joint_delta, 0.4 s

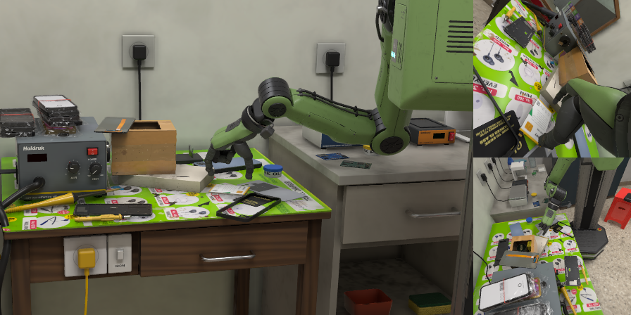R joints -9 32 127 -88 21, 403 -351 45, -8 -33 -94, 97 -25 0, 48, tips 15 3 124, 15 90 125, 6 44 75, -10 40 66. Torso joints 598. Camera 461 1363 527, -4 -97 -25, -100 3 3

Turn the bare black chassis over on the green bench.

R487496481532510501t500500500i500500500m500500500r500500500
